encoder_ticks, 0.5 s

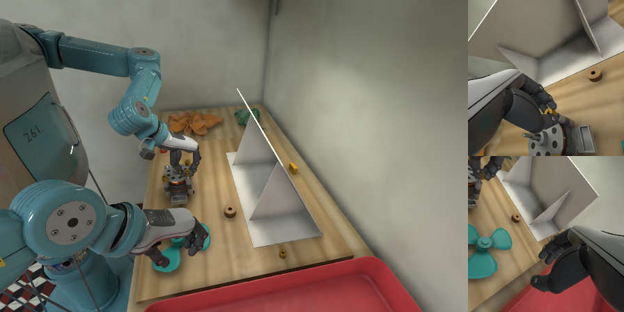R joints 76 84 -80 128 64 -49 29, 429 -308 166, 0 0 -100, 92 39 0, 32, tips 15 23 124, 24 70 125, 6 70 126. L joints 86 1 -97 97 46 -103 118, 453 -34 126, 0 0 -100, -92 -39 0, 8, tips 15 -33 124, 24 -53 125, 6 -58 126. Torso joints 317. Base. Camera 482 -544 547, 16 79 -60, 98 -20 1
2918,2998,1133,3506,2778,1487,2382,32,15,23,124,24,70,125,6,70,126,3021,2058,948,3150,2569,875,3389,8,15,-33,124,24,-53,125,6,-58,126,317,0,0,2048

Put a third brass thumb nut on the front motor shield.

2918,2998,1133,3505,2778,1487,2382,32,15,24,124,24,70,125,6,70,126,3008,2057,937,3141,2555,886,3391,0,14,-42,121,23,-52,125,6,-50,122,317,0,0,2048
